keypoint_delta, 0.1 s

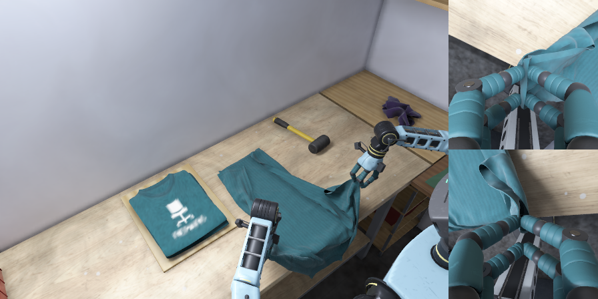R 458 1003 811, -21 97 -14, 89 25 39, 0, tips 18 -9 129, 19 5 128, -19 5 128, -19 -5 128. L 73 1008 542, 0 100 0, 47 0 88, 0, tips 18 10 129, 19 -5 127, -19 -8 128, -19 7 128. Base. Camera 2049, -3 71 71, 100 5 0

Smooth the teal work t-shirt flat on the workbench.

R493494494502501500501501501t500519489i500475484m500474482r500526482 L500500500t500481490i500524485m500526484r500474484 B500500500
